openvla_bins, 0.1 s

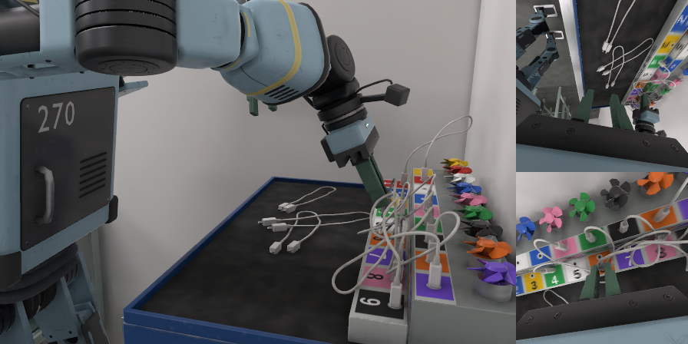R 181 36 725, 43 89 14, -34 30 -89, 11. L 10 -128 959, 5 95 -29, 88 -18 -43, 30. Base. Camera 310, 0 -97 -24

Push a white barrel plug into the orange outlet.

131 135 130 124 128 125 0 128 128 128 128 128 128 69 128 128 128
